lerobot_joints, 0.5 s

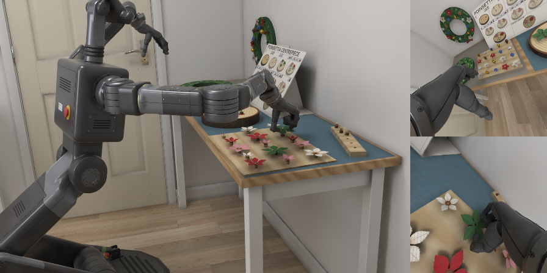R joints 100 58 -89 93 63 -63 47, 624 -334 26, 0 0 -100, 99 -11 0, 25, tips 16 19 107, 16 75 108, 6 44 66, -10 41 59, -21 40 54. L joints 117 73 -62 102 85 -98 28, 477 394 264, 0 0 -100, -100 0 0, 96, tips 15 12 123, 21 -106 124, 4 -106 125, -13 -107 122, -28 -104 102. Torso joints 158. Base. Camera -377 -1479 501, 48 82 -30, 85 -52 -5
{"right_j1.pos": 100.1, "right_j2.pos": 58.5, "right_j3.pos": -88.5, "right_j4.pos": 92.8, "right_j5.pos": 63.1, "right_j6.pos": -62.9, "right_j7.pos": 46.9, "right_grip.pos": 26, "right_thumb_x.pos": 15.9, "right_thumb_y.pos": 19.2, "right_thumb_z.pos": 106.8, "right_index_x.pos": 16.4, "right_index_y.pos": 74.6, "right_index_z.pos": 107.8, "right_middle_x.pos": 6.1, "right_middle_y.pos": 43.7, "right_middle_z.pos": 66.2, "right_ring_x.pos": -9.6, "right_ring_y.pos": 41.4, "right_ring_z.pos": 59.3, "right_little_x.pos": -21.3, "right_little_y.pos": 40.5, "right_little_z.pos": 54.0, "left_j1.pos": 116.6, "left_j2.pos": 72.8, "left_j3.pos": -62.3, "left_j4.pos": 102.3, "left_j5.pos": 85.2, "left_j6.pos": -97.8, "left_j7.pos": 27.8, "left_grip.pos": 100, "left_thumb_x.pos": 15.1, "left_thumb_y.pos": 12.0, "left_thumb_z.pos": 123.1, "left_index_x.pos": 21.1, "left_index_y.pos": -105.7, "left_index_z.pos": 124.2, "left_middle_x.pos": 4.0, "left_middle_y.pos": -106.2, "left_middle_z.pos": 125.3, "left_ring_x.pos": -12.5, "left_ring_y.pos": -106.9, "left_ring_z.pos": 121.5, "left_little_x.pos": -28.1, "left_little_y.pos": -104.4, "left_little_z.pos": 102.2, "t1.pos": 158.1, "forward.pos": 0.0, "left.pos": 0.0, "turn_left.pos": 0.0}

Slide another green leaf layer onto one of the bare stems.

{"right_j1.pos": 101.5, "right_j2.pos": 58.5, "right_j3.pos": -87.5, "right_j4.pos": 92.8, "right_j5.pos": 64.7, "right_j6.pos": -64.8, "right_j7.pos": 45.2, "right_grip.pos": 10, "right_thumb_x.pos": 16.2, "right_thumb_y.pos": 22.5, "right_thumb_z.pos": 106.0, "right_index_x.pos": 16.4, "right_index_y.pos": 71.1, "right_index_z.pos": 107.2, "right_middle_x.pos": 6.1, "right_middle_y.pos": 43.7, "right_middle_z.pos": 66.0, "right_ring_x.pos": -9.6, "right_ring_y.pos": 41.5, "right_ring_z.pos": 59.1, "right_little_x.pos": -21.0, "right_little_y.pos": 40.5, "right_little_z.pos": 53.9, "left_j1.pos": 116.6, "left_j2.pos": 72.8, "left_j3.pos": -62.3, "left_j4.pos": 102.3, "left_j5.pos": 85.2, "left_j6.pos": -97.8, "left_j7.pos": 27.8, "left_grip.pos": 100, "left_thumb_x.pos": 15.1, "left_thumb_y.pos": 12.0, "left_thumb_z.pos": 123.1, "left_index_x.pos": 21.1, "left_index_y.pos": -105.7, "left_index_z.pos": 124.2, "left_middle_x.pos": 4.0, "left_middle_y.pos": -106.2, "left_middle_z.pos": 125.3, "left_ring_x.pos": -12.5, "left_ring_y.pos": -106.9, "left_ring_z.pos": 121.5, "left_little_x.pos": -28.1, "left_little_y.pos": -104.4, "left_little_z.pos": 102.2, "t1.pos": 158.1, "forward.pos": 0.1, "left.pos": 0.0, "turn_left.pos": 0.0}
